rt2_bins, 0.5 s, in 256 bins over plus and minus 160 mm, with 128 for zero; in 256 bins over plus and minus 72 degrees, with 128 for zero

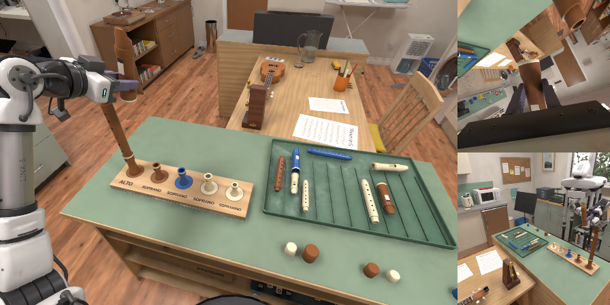R 750 273 400, 84 -35 -41, 46 86 22, 33. Base. Camera 252 4 646, 72 3 -69, 5 -100 0

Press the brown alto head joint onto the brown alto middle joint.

0 147 203 135 108 131 136 253 128 128 128
